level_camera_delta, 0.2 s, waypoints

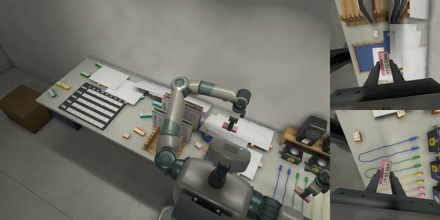R 789 1235 426, 0 100 0, 79 0 61, 35. L 414 1104 781, -1 100 0, 47 0 88, 35. Base. Camera 1387, 1 77 63, 100 -2 0

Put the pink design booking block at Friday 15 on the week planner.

R495504506500498500490 L500500500500500500490 B500500500
